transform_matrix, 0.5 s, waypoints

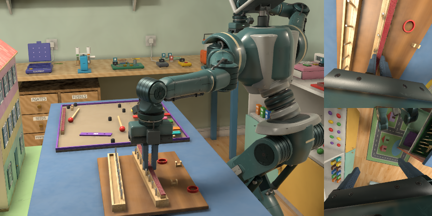R 340 -241 228, 0 0 -100, 0 100 0, 110. L -175 754 50, 5 2 -100, -46 -89 -4, 11. Base. Camera -1020 1434 505, 73 -63 -26, -66 -75 -2
right matrix: -1.000 0.000 0.000 0.340 0.000 1.000 0.000 -0.241 0.000 0.000 -1.000 0.228; gripper: 0.110
left matrix: 0.887 -0.458 0.053 -0.175 -0.459 -0.888 0.015 0.754 0.041 -0.038 -0.998 0.050; gripper: 0.011
base: 0.000 0.000 0.000

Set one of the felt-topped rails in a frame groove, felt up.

right matrix: -1.000 0.000 0.000 0.339 0.000 1.000 0.000 -0.241 0.000 0.000 -1.000 0.228
left matrix: 0.888 -0.460 0.013 -0.175 -0.460 -0.888 -0.006 0.755 0.015 -0.001 -1.000 0.044; gripper: 0.000
